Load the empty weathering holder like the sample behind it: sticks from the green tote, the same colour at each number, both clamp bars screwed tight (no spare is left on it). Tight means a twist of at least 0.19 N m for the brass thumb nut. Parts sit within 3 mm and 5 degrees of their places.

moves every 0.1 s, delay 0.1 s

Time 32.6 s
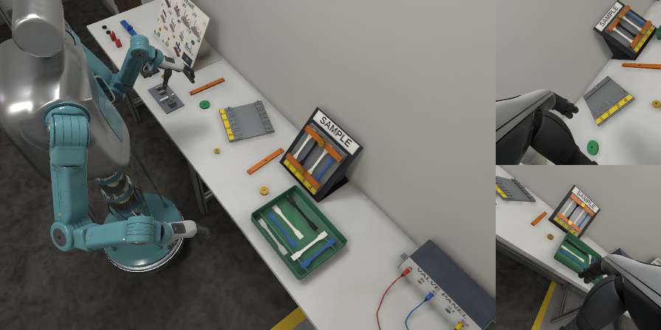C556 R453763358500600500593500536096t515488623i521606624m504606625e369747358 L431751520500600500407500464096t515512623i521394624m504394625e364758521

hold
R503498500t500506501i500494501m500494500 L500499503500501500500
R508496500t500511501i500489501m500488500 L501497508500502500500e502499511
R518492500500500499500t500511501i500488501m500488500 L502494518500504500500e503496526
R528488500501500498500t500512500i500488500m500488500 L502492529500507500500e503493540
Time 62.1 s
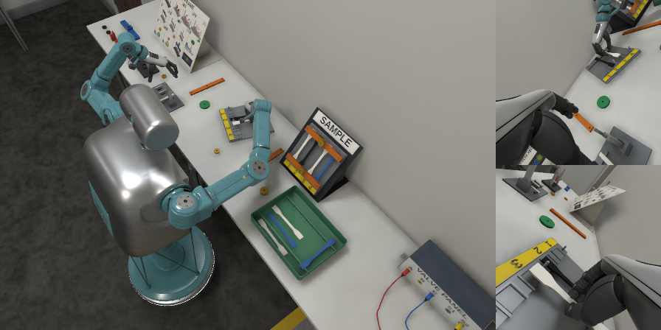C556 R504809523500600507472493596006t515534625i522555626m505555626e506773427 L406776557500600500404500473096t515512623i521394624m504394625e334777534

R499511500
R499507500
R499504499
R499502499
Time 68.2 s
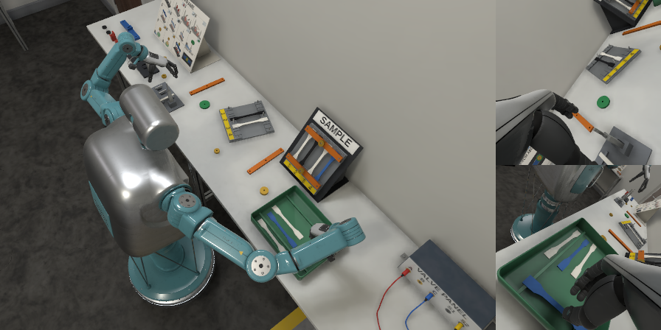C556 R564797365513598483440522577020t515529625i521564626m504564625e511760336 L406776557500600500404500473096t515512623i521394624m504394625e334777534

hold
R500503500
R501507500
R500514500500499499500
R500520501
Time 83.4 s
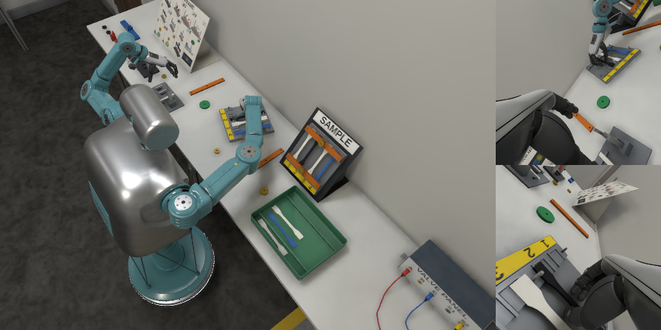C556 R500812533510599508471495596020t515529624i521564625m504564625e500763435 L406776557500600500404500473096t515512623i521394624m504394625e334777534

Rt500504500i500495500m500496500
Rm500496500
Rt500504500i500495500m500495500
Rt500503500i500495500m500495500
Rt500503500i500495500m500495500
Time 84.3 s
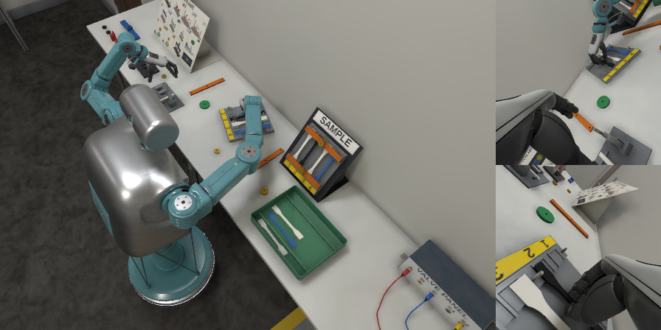C556 R500812533510599508471495596008t515534624i521556626m504557625e501763435 L406776557500600500404500473096t515512623i521394624m504394625e334777534

Rt501506499i499496499m500497500
hold
hold
hold
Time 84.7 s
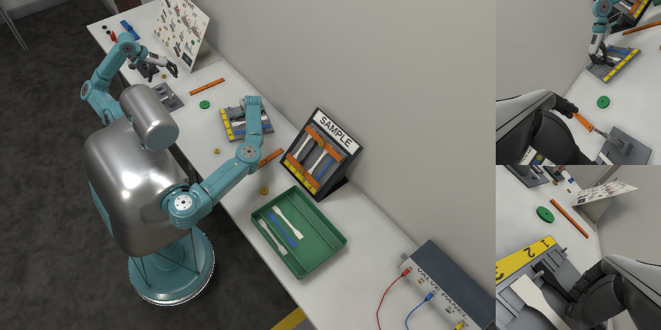C556 R500812533510599508471495596007t515534624i521556626m504557626e501763435 L406776557500600500404500473096t515512623i521394624m504394625e334777534

hold
R500500500
R500499501500501500500
R500499503
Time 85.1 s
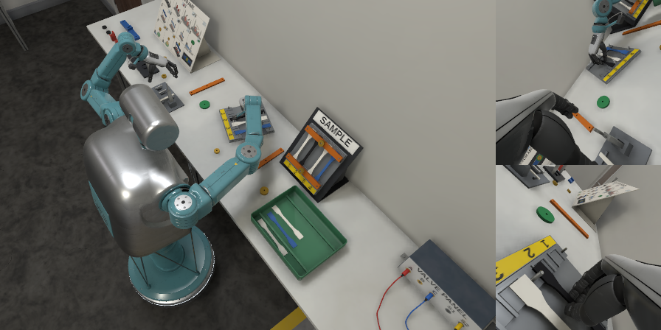C556 R500812533510599508471495596007t515534625i521556626m504556626e500763435 L406776557500600500404500473096t515512623i521394624m504394625e334777534

R500500505500502500500
R500502504
R500503502
hold
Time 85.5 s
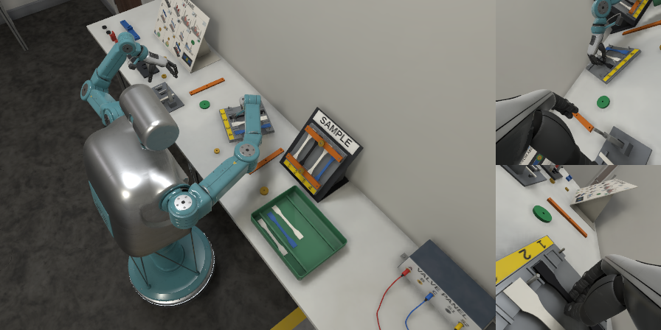C556 R500812534510599508473495596007t516534625i521555626m504556626e499763437 L406776557500600500404500473096t515512623i521394624m504394625e334777534

R500502500
hold
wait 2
R500500500t499506498i500497499
R500499501
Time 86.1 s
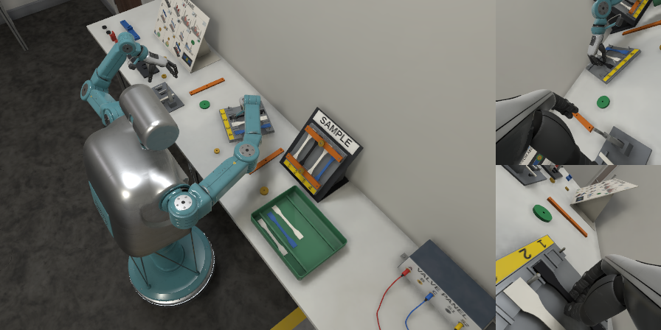C556 R500813534510599508473495596006t515534625i521555626m504556626e499763436 L406776557500600500404500473096t515512623i521394624m504394625e334777534

R500499501500498500500
hold
R499501500500498500500
R499502500
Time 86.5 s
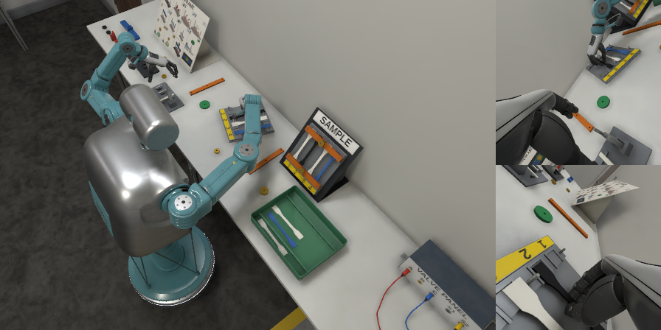C556 R500812534510599508471495596006t515534624i521556626m504556626e498763437 L406776557500600500404500473096t515512623i521394624m504394625e334777534

hold
R500501500
hold
hold
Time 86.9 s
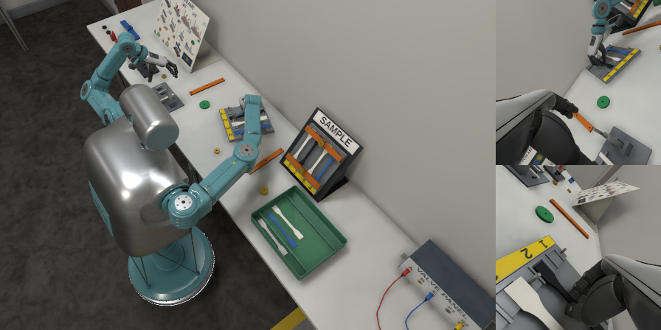C556 R499813534510599508471495595006t515534624i521556626m504556626e498763437 L406776557500600500404500473096t515512623i521394624m504394625e334777534

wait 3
Rt500504499i500498499
Rt500501500i500499500m500499500
R500501501t500499500i500501500m500501500
Rt500499500i500501500m500502500
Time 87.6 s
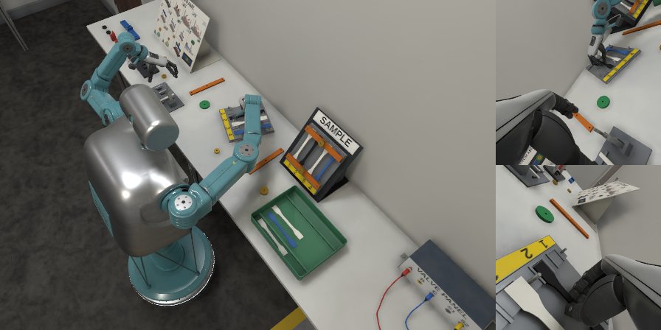C556 R499813534510599508471495595007t515534624i521556626m504556626e498763437 L406776557500600500404500473096t515512623i521394624m504394625e334777534

Rt500498500i500502500m500502500
Rt500497500i500503500m500503500
Rt500496500i500504500m500504500
Rt500495500
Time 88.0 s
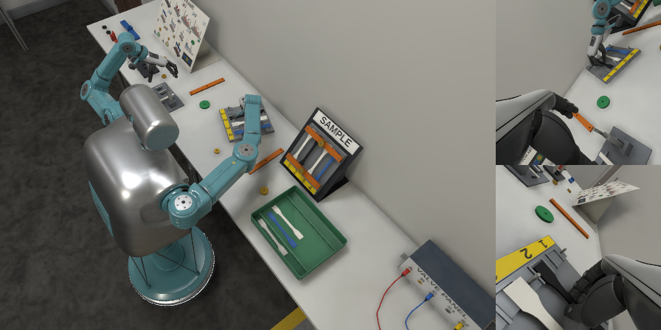C556 R499813535510599508471495595011t515532624i521559626m504559626e498763437 L406776557500600500404500473096t515512623i521394624m504394625e334777534

Rt500495500
hold
Rt500497500
hold
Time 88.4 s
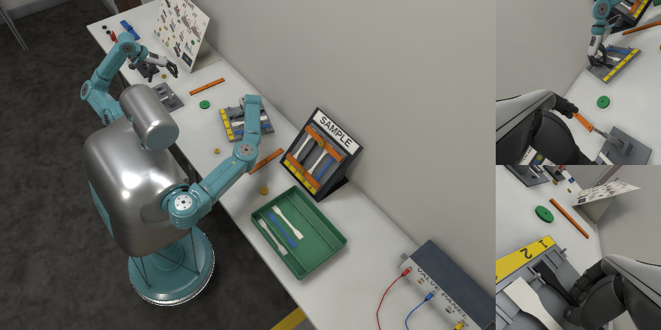C556 R499813535510599508471495595018t514528624i521561626m504562626e498763437 L406776557500600500404500473096t515512623i521394624m504394625e334777534

hold
R500500500
Rt501499501
R500499500t501503501i500501500
R500497500t501503500i500499499m501499499
R500492500t501504500i500501499m501501499
R500488500t500502500i500501500
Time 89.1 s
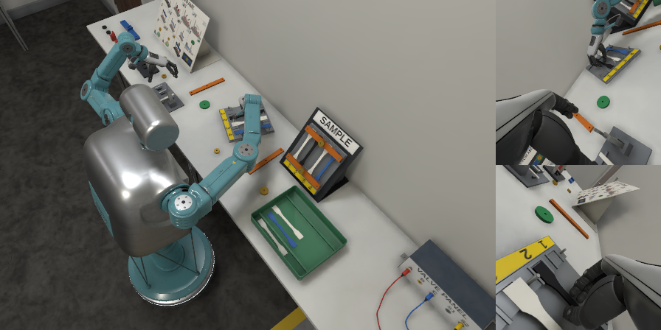C556 R499812535510599508471495595015t515530624i521561625m504561625e498763437 L406776557500600500404500473096t515512623i521394624m504394625e334777534

R500487498501500501500m500501500
R501489496501500502500t500498500i500502500m500502500
R504493491501501503500
R505496486502501504500i500501500
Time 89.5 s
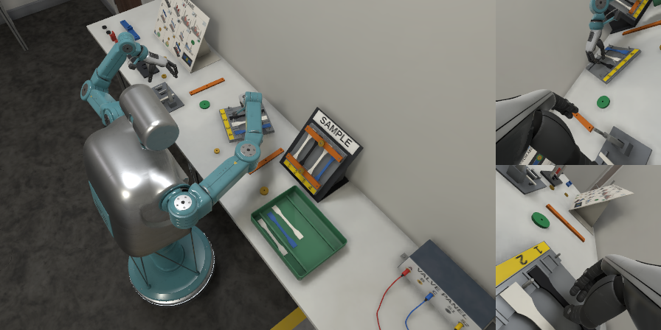C556 R500807533508599509471493595018t515530624i521563625m504563625e501761435 L406776557500600500404500473096t515512623i521394624m504394625e334777534

R507498481502501505500
R507499479502501505500
R506499483502501504500
R504500488501501503500e511498487
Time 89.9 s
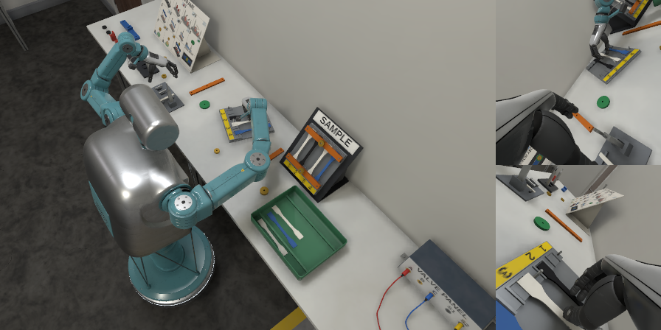C556 R502806526502599512473489596019t515529624i521564625m504564625e508763427 L406776557500600500404500473096t515512623i521394624m504394625e334777534

Re504499494
hold
hold
R500500500
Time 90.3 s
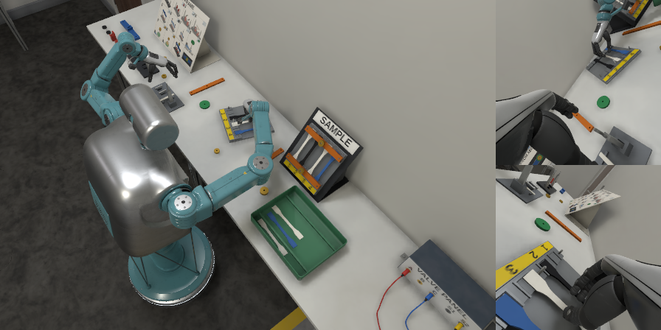C556 R503806524501599513474488596019t515529624i521564625m504564625e511763424 L406776557500600500404500473096t515512623i521394624m504394625e334777534

hold
R500502500
R500505500499500500500
R500509501
R499512501499500500500
R500512500
